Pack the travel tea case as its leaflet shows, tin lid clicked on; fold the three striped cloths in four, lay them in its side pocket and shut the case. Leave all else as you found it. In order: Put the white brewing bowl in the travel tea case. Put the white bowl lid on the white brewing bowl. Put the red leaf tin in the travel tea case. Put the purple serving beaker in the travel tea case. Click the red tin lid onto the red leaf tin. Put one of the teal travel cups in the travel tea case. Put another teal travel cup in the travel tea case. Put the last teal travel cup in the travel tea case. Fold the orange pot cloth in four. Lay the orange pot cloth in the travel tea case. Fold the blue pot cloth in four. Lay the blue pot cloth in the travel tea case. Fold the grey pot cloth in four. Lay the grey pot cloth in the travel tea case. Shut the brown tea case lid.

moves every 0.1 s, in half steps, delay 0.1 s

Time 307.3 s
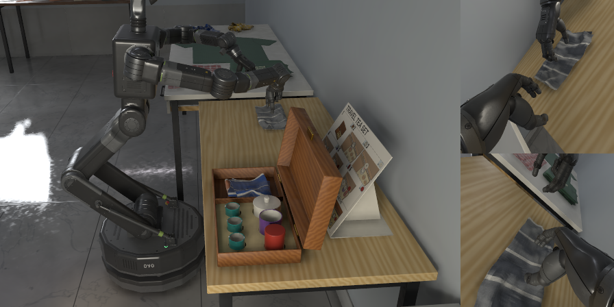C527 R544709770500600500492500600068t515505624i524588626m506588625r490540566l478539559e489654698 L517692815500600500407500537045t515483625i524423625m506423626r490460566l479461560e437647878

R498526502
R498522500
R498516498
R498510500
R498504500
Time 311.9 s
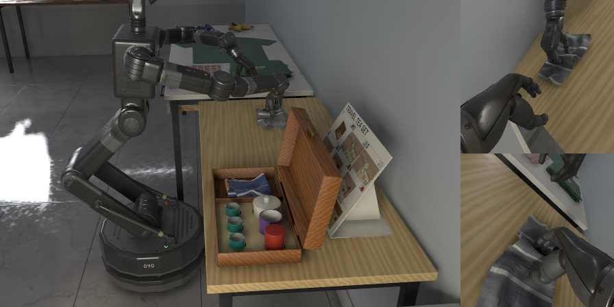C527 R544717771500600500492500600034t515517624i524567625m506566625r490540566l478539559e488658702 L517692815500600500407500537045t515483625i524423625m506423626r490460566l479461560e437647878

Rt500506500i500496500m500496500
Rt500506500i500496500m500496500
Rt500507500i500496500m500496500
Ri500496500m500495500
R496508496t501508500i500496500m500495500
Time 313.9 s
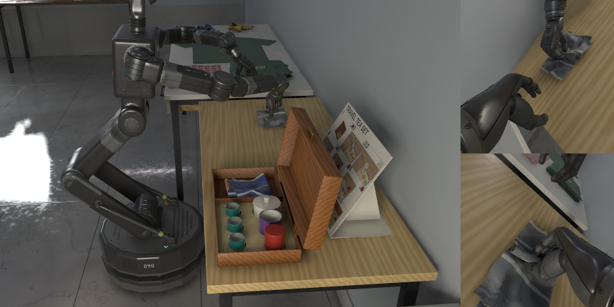C527 R544717771501600500492500600000t515531623i523547624m506545624r490540563l479539557e488658702 L517692815500600500407500537045t515483625i524423625m506423626r490460566l479461560e437647878

R499510492t505538482i493482490l501501498
Ri493481490r500500497l500501498
Rt505539482l500500498
Rr500501497l500500498
Rl500501498
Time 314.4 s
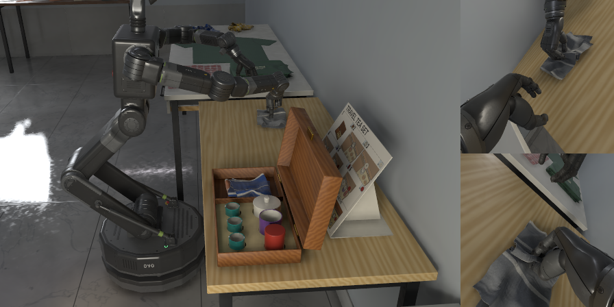C527 R544717771501600501492499600000t515531623i523546624m506546625r490540559l479540554e488658702 L517692815500600500407500537045t515483625i524423625m506423626r490460566l479461560e437647878

R499510492t505540481r500501498l500501498
Rr500501498
Rl500501499
Rr500501499l500501499
Rr499502499
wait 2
R498492496
R498482494
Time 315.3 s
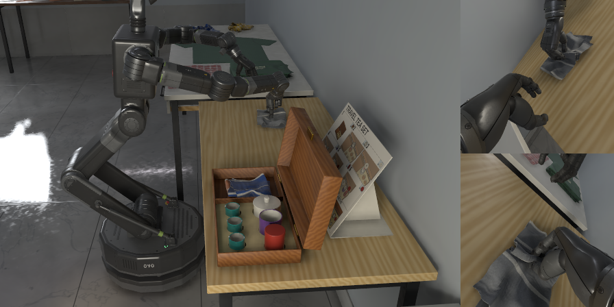C527 R544716771500600500492500600000t515531623i523546624m506546625r490543556l478542551e488658702 L517692815500600500407500537045t515483625i524423625m506423626r490460566l479461560e437647878

R498464494
R496448494
R496436498
R496436498502500502500
R498436500
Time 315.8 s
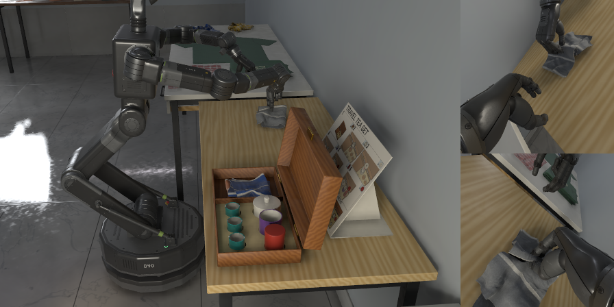C527 R544705771500600501492499600000t515531623i523546624m506546625r490543556l478542551e489653698 L517692815500600500407500537045t515483625i524423625m506423626r490460566l479461560e437646878

R498438498
R494440498
R486444495498502500500e505470480
R474450492
R463456490498504500500
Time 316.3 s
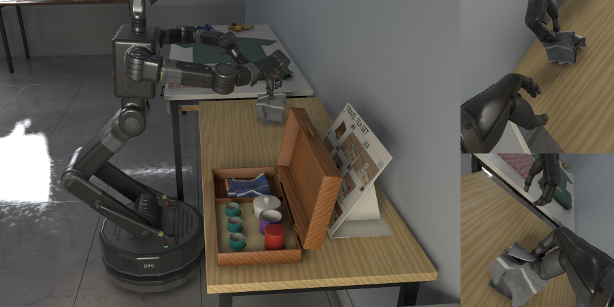C527 R542690770500600500493500600000t515531623i523546624m506546625r490543556l478542551e491646693 L517692815500600500407500537045t515483625i524423625m506423626r490460566l479461560e437646878

R453472487
R447482486
R441494486
R439496486
R439498484e491502451
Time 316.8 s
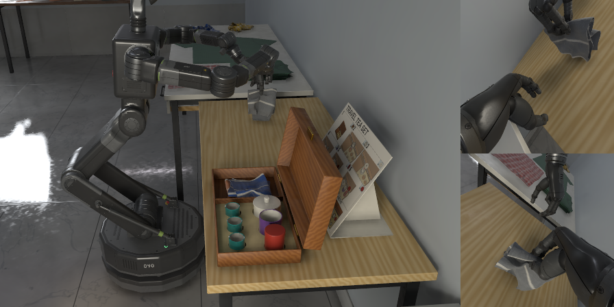C527 R529687767500600500494500600000t515531623i523546624m506546625r490543556l478542551e490647680 L517692815500600500407500537045t515483625i524423625m506423626r490460566l479461560e437646878

R441498484
R447498486
R453498489
R463498490
R472498492
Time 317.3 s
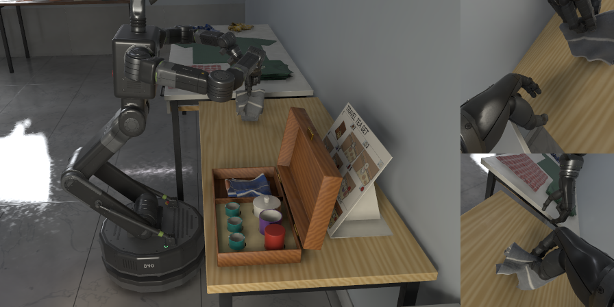C527 R516687765500600500494500600000t515531623i523546624m506546625r490543556l478542551e488647671 L517692815500600500407500537045t515483625i524423625m506423626r490460566l479461560e437647878

R486498495 L498498498
hold
hold
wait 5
B500499500
B500494500
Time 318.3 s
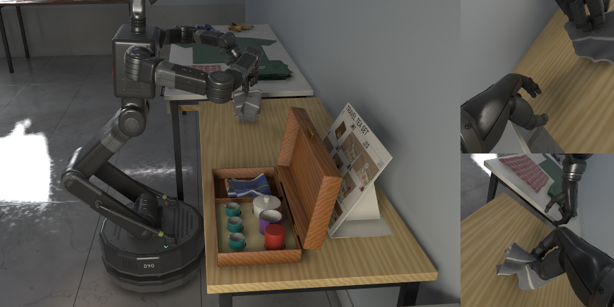C527 R515687764500600500494500600000t515531623i523546624m506546625r490543556l478542551e487648670 L517692815500600500407500537045t515483625i524423625m506423626r490460566l479461560e437647878

B499484500
B498473500
B497463500
R497498490502500500500 B496454499
B496446499
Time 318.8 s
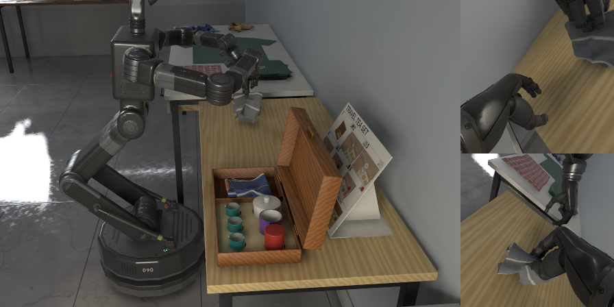C527 R515687752500600500494500600000t515531623i523546624m506546625r490543556l478542551e487648655 L517692803500600500407500537045t515483625i524423625m506423626r490460566l479461560e437647863

R498498500 B495440500
B495435500
B495432500
B495429499
B495429499
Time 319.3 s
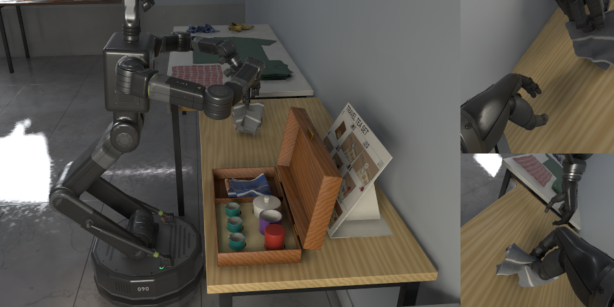C527 R514687719499600500494500600000t515531623i523546624m506546625r490543556l478542551e486648621 L516692770500600500407500537045t515483625i524423625m506423626r490460566l479461560e437647829

B495430499
B495433500
B495437500
B496442500
B496449499
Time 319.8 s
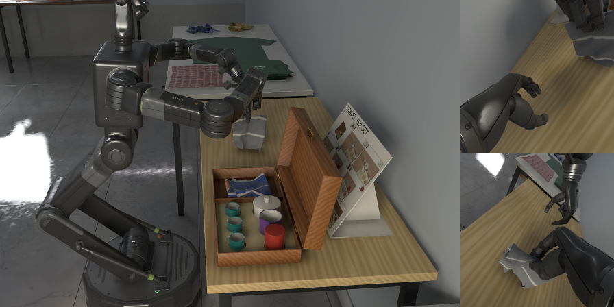C527 R514687683499600500495500600000t515531623i523546624m506546625r490543556l478542551e486648587 L516692734500600500407500537045t515483625i524423625m506423626r490460566l479461560e436647795

B497458500
B497467500
B498476500
B499487500
hold
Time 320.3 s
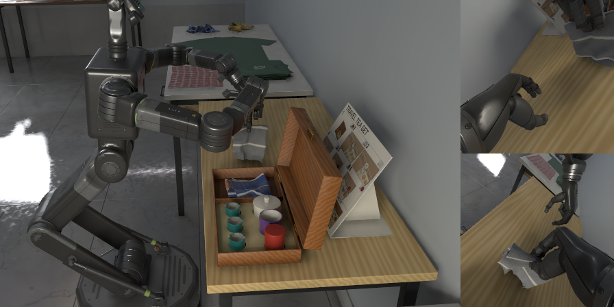C527 R514687664499600500495500600000t515531623i523546624m506546625r490543556l478542551e486648571 L516692715500600500407500537045t515483625i524423625m506423626r490460566l479461560e436647779

hold
hold
hold
hold
hold
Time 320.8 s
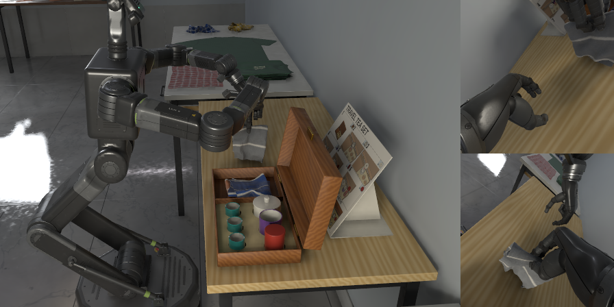C527 R514687665499600500495500600000t515531623i523546624m506546625r490543556l478542551e486648571 L516692716500600500407500537045t515483625i524423625m506423626r490460566l479461560e436647779

hold
hold
hold
hold
hold
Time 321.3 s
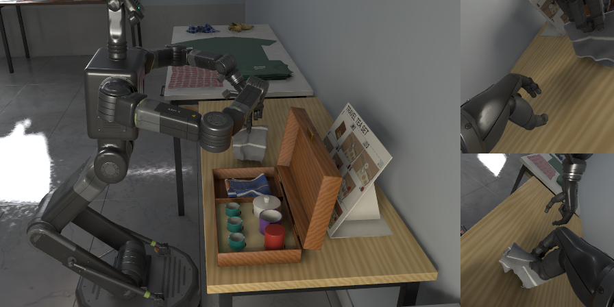C527 R514687665499600500495500600000t515531623i523546624m506546625r490543556l478542551e486648571 L516692716500600500407500537045t515483625i524423625m506423626r490460566l479461560e436647779

hold
hold
hold
hold
R495498490
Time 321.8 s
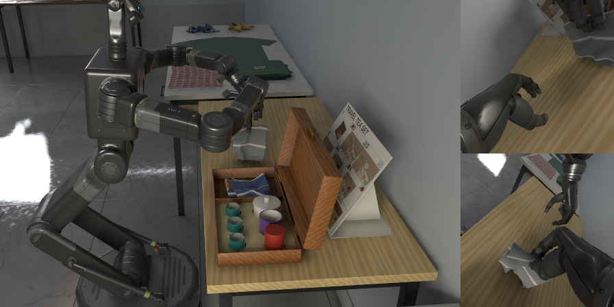C527 R514687665499600500495500600000t515531623i523546624m506546625r490543556l478542551e486648571 L516692715500600500407500537045t515483625i524423625m506423626r490460566l479461560e436647779

R489500479
R484502467
R480504461
R481504457500498500500
R483504455
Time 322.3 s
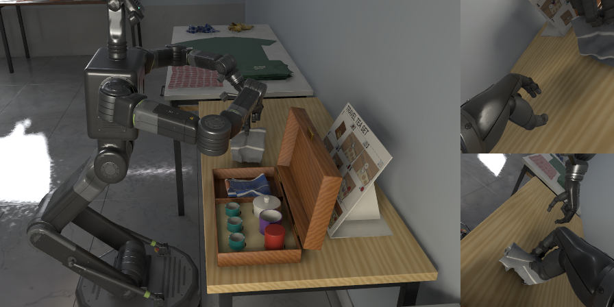C527 R511688658500600500495500600000t515531623i523546624m506546625r490543556l478542551e483649563 L516692715500600500407500537045t515483625i524423625m506423626r490460566l479461560e436647779

R487504455
R489506453
R493508453
R497508454
R499508454
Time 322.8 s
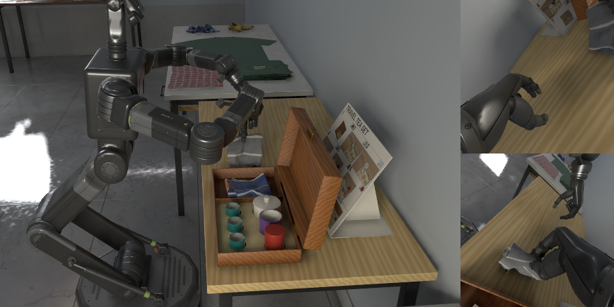C527 R509690647500600500494500600000t515531623i523546624m506546625r490543556l478542551e478651554 L516692715500600500407500537045t515483625i524423625m506423626r490460566l479461560e436647779

R499508454e478498465
R499508452
R499508452
R501510454
R501510454
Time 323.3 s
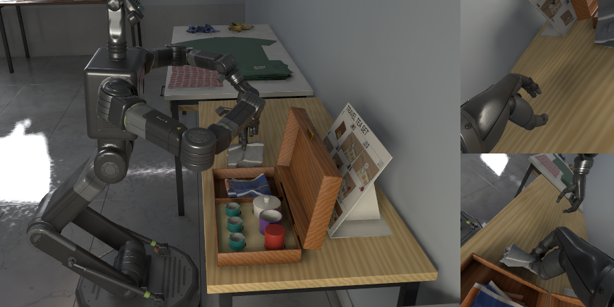C527 R509692636500600500494500600000t515531623i523546624m506546625r490543556l478542551e472651546 L516692715500600500407500537045t515483625i524423625m506423626r490460566l479461560e436646779

R501510452500500500500
R501510452502500498500
R501508454504500498500
R501510454504500500500
R501510452504500500500
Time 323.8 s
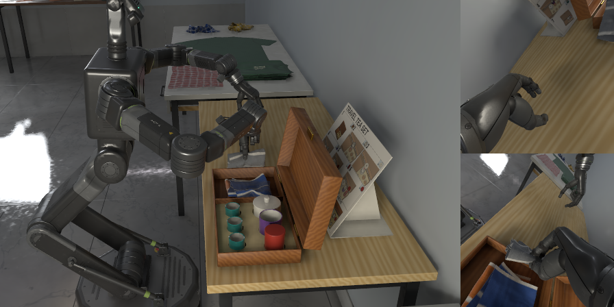C527 R509695624500600502494498600000t515531623i523546624m506546625r490543556l478542551e466652538 L516692715500600500407500537045t515483625i524423625m506423626r490460566l479461560e436646779

R501510452504500500500
R501510454506500500500
R501510454
R501512452504500500500e475496476
R501510454506500500500e475494478
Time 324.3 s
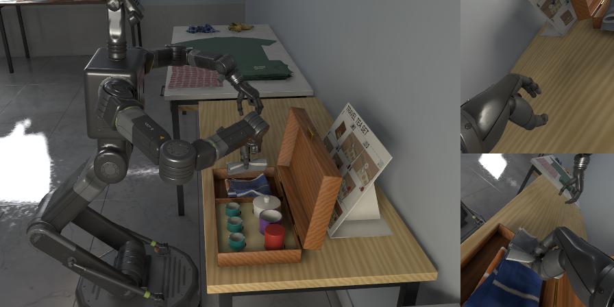C527 R510698613500600506494494600000t515531623i523546624m506546625r490543556l478542551e459653532 L516692715500600500407500537045t515483625i524423625m506423626r490460566l479461560e436647779

R501512454506500500500
R501512454506500500500
R501512454506500500500
R503512456506500500500
R502514460
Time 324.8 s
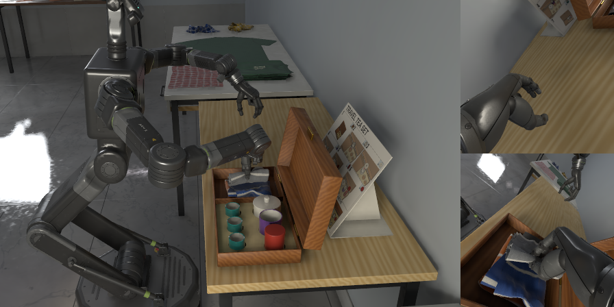C527 R511701602500599511494489599000t515531623i523546624m506546625r490543556l478542551e453653528 L516692715500600500407500537045t515483625i524423625m506423626r490460566l479461560e436646779

R500516466504500500500
R499512476
R499508484502500500500
R498504492
hold
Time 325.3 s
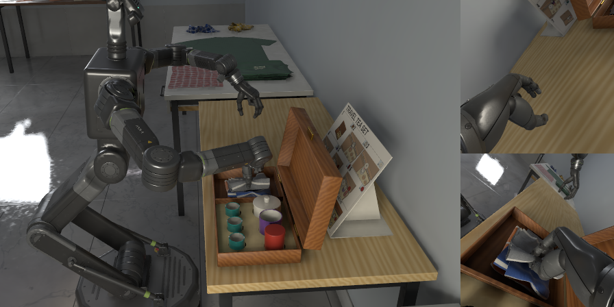C527 R511705595499599514494486599000t515531623i523546624m506546625r490543556l478542551e450654527 L516692715500600500407500537045t515483625i524423625m506423626r490460566l479461560e436646779

R498498500
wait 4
R498498502
hold
hold
hold
R500500500
R500502498
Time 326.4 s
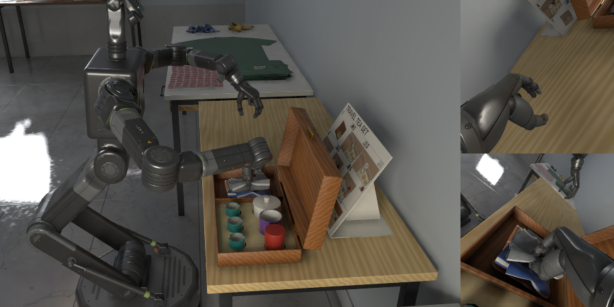C527 R511705595499599514494486599000t515531623i523546624m506546625r490543556l478542551e450654527 L516692715500600500407500537045t515483625i524423625m506423626r490460566l479461560e436646779

R498504498
R498506498
R498506496
R498506496
R498504498
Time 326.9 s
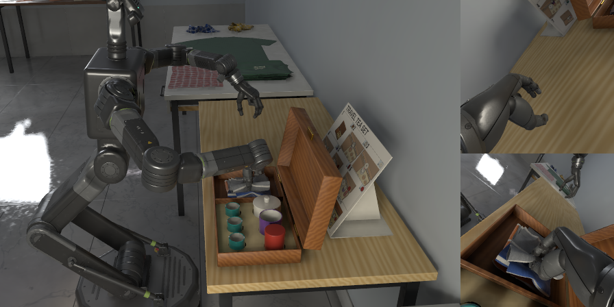C527 R511707594499599514494486599000t515531623i523546624m506546625r490543556l478542551e450654527 L516692715500600500407500537045t515483625i524423625m506423626r490460566l479461560e436646779

hold
hold
R498498500
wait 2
Rt504536484i494484492m498485489r500500501l500500501
Rt502521493i499501500m500499495r500499502
Rt500502499i501515501m500516499r500498505l501499504
Rt499494501i500516501m500521501r500498508l501498505
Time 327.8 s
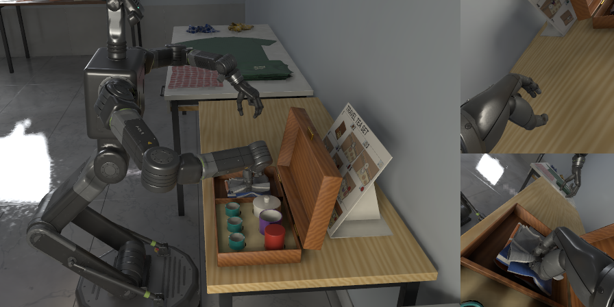C527 R511708594499599514494486599001t516533623i523549625m506549624r490542557l478542552e450654527 L516692715500600500407500537045t515483625i524423625m506423626r490460566l479461560e436646779

Rt499490502i500519500m499520502
Ri500513499m500510501
Rt500497501i500506500m500502500r500500502l500500502
Rr500500502
Ri500499500l500500502
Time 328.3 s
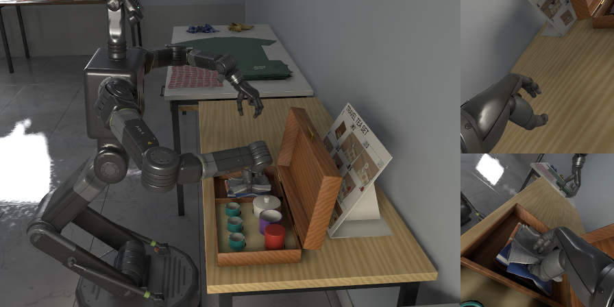C527 R511707594499599514494486599028t515525625i524569626m506568625r490540566l478540558e450654527 L516692715500600500407500537045t515483625i524423625m506423626r490460566l479461560e436646779

hold
hold
Rl501499501
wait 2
R498488494
R499476488
R499460482498500500500
R499450482494502502500t500499499i500501500m500501500
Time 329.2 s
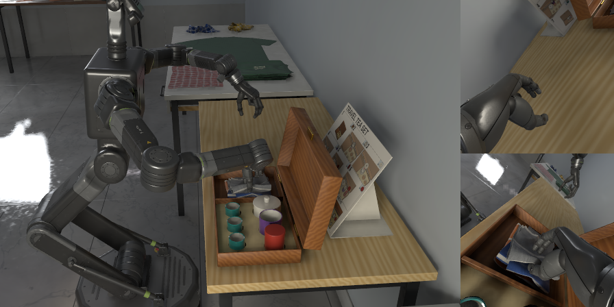C527 R511704592499599513494487599028t515525625i524568625m506568625r490540566l479539560e449653526 L516692715500600500407500537045t515483625i524423625m506423626r490460566l479461560e436646779

R501444486494504500500
R501444490494508500500t500498500i500502500m500502500
R503448490494516500500
R503452488494526502500t500498500i500502500m500502500e485472485
R507456486496532502500i500502500e483472485
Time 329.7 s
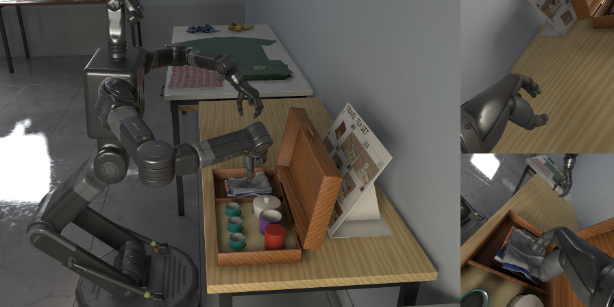C527 R512691589500600508505492600032t515523625i524570625m506570625r490540566l479539560e448647523 L516692715500600500407500537045t515483625i524423625m506423626r490460566l479461560e436647779

R507462484496532502500t500498500i500502500m500502500
R507462486496532502500t500498500i500502500
R509462487494532502500t500497500i500502500m500502500
R509460487494532500500i500502500m500502500
R509462487496532500500t500498500i500502500m500502500
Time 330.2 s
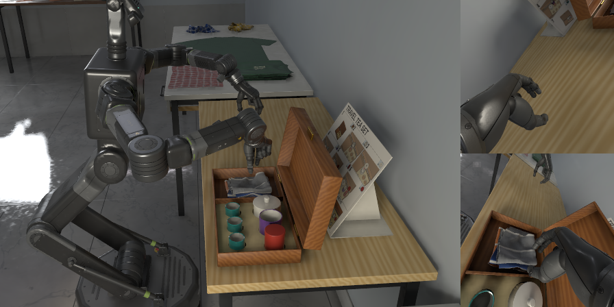C527 R515682585500600504533497595038t515520624i524573625m506573625r490540566l479539560e444642521 L516692715500600500407500537045t515483625i524423625m506423626r490460566l479461560e436647779

R507464488496530500500
R505470488496526502500t500499500i500501500m500501500
R504476492496518502500i500501500m500501500
R502484494498512500500
R502490498
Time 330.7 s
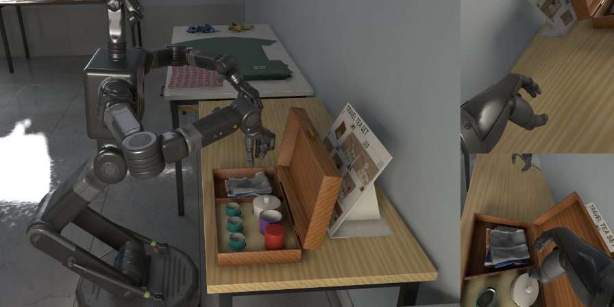C527 R517675582500600501550499586041t515519624i524575625m506575625r490540566l479539560e442640520 L516692715500600500407500537045t515483625i524423625m506423626r490460566l479461560e436647779

R498494498500504500500
R498498500
R498498500500500500500
hold
hold
R502488498500506500500t500498500i500501500m500501500
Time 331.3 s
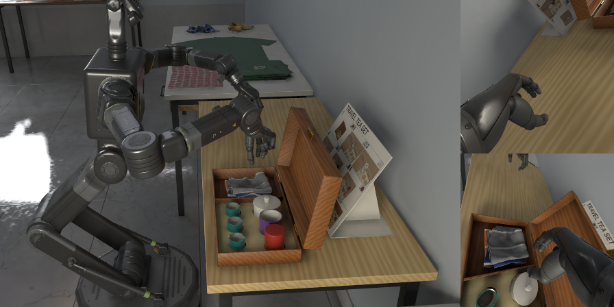C527 R517675582500600501552499586041t515519624i524575625m506575625r490540566l479539560e442640520 L516692715500600500407500537045t515483625i524423625m506423626r490460566l479461560e436647779

R508474495498514500500t500497500i500502500m500502500
R515456491498524500500i500502500m500502500
R517446487498530502500t501498500i500502500m500502500
R519442485498534502500t501497500i500503500m500503500
R521440483498536502500
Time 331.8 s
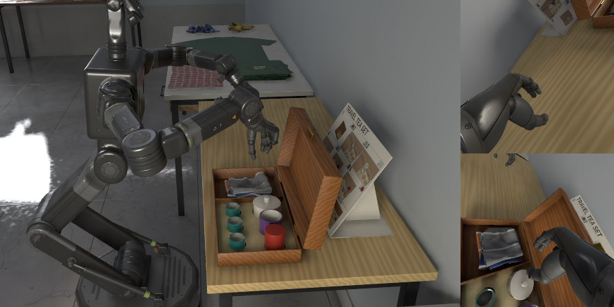C527 R520666580499600500566501575046t515516624i524577625m506578626r490540566l479539560e444637520 L516692715500600500407500537045t515483625i524423625m506423626r490460566l479461560e436647779

R521440483498536500500t500497500i500503500m500503500
R521440485498534500500e516476507
R521442485498534502500t500497500i500503500m500503500
R523442485498534502500
R529446488498534502500t500496500i500503500m500503500
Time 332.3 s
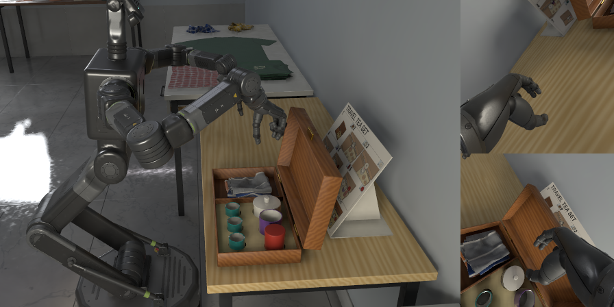C527 R526652575497600499585503552054t515512624i524582625m506582626r490540566l479539560e448632522 L516692715500600500407500537045t515483625i524423625m506423626r490460566l479461560e436647779

R537454488498532504500t500498500
R547460491498530506500t500496500i500503500m500503500
R553462491498530506500t500498500
R553464493496528506500t500496500i500504500m500504500
R553466493496528506500t500498500i500502500m500502500
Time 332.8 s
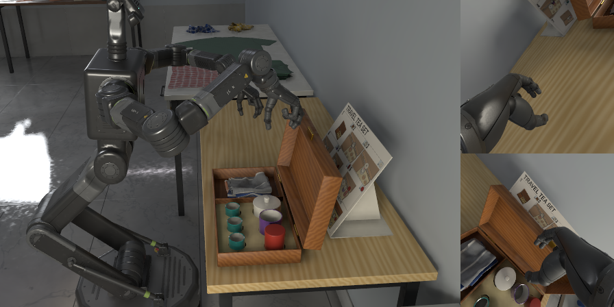C527 R537642573493600499596507527062t515508624i524585625m506585626r490540566l479539560e460627531 L516692715500600500407500537045t515483625i524423625m506423626r490460566l479461560e436647779

R554474495498524506500t500497500i500503500m500503500
R556484497498520506500
R558496500498514508500t500498500i500502500m500502500
R560504504498510508500
R552516503499506510500
